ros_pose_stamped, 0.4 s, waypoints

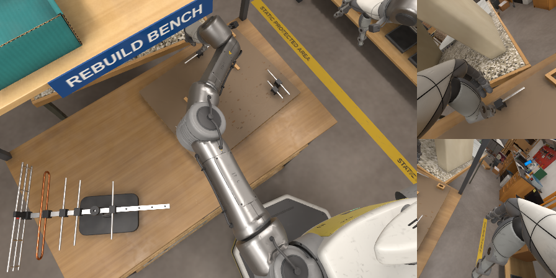R 633 -299 274, 0 0 -100, 100 0 0, 104, tips 9 -10 133, 25 112 135, 7 113 135, -11 113 131. L 877 116 93, -2 0 -100, -96 -27 2, 25, tips 15 -30 134, 26 -71 135, 7 -71 136, -11 -44 71. Base. Camera 231 357 1098, 28 -12 -95, -39 -92 0
right_pose: {position: {x: 0.6327, y: -0.2992, z: 0.2744}, orientation: {x: -0.707, y: -0.707, z: 0.001, w: 0.001}}
right_gripper: {position: 0.1037}
right_thumb: {thumb_x: 0.0088, thumb_y: -0.0100, thumb_z: 0.1331}
right_index: {index_x: 0.0249, index_y: 0.1122, index_z: 0.1349}
right_middle: {middle_x: 0.0065, middle_y: 0.1127, middle_z: 0.1353}
right_ring: {ring_x: -0.0114, ring_y: 0.1131, ring_z: 0.1313}
left_pose: {position: {x: 0.8768, y: 0.1156, z: 0.0932}, orientation: {x: 0.798, y: -0.602, z: -0.006, w: 0.005}}
left_gripper: {position: 0.0247}
left_thumb: {thumb_x: 0.0152, thumb_y: -0.0300, thumb_z: 0.1337}
left_index: {index_x: 0.0256, index_y: -0.0710, index_z: 0.1353}
left_middle: {middle_x: 0.0066, middle_y: -0.0708, middle_z: 0.1355}
left_ring: {ring_x: -0.0107, ring_y: -0.0438, ring_z: 0.0708}
base: {forward: 0.0000, left: 0.0000, turn_left: 0.000}

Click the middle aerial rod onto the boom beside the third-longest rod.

right_pose: {position: {x: 0.6321, y: -0.2979, z: 0.2752}, orientation: {x: -0.707, y: -0.707, z: 0.001, w: 0.001}}
left_pose: {position: {x: 0.8803, y: 0.1129, z: 0.0922}, orientation: {x: 0.804, y: -0.594, z: -0.002, w: 0.000}}
left_gripper: {position: 0.0248}
left_thumb: {thumb_x: 0.0147, thumb_y: -0.0299, thumb_z: 0.1337}
left_index: {index_x: 0.0255, index_y: -0.0714, index_z: 0.1353}
left_middle: {middle_x: 0.0066, middle_y: -0.0710, middle_z: 0.1356}
left_ring: {ring_x: -0.0107, ring_y: -0.0441, ring_z: 0.0704}
